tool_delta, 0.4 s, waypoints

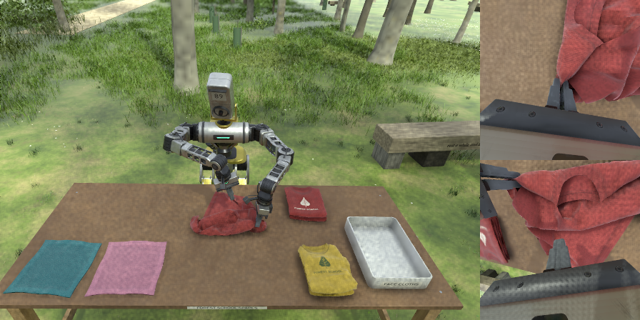R -18 939 1114, 29 96 0, -93 28 -22, 0. L 104 1001 1000, -17 98 -11, -2 11 99, 4. Base. Camera 1803, 1 54 84, 100 -2 0

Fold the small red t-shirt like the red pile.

R482465563498500503500 L500500500500500500502 B500500500
